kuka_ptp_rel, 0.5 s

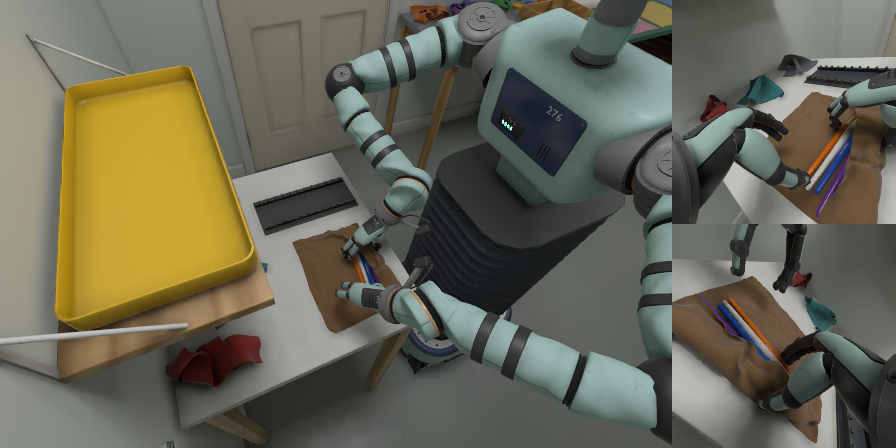R joints 77 32 -93 114 59 -102 141, 425 -19 15, 2 0 -100, 100 0 2, 57, tips 13 4 105, 18 74 105, 4 74 105. L joints 69 60 -79 105 84 -31 49, 484 85 61, -25 -41 -88, -87 49 2, 58, tips 12 -4 105, 18 -74 106, 3 -74 105. Torso joints 227. Base. Camera 676 337 709, -26 -53 -80, -91 40 3

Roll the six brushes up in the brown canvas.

R: PTP_REL {A1 0.00, A2 0.01, A3 0.00, A4 -0.02, A5 -0.02, A6 0.05, A7 -0.04}
R: GRIP(56.9)
L: PTP_REL {A1 -7.56, A2 1.38, A3 6.40, A4 8.98, A5 -22.63, A6 -8.64, A7 31.45}
L: GRIP(57.9)
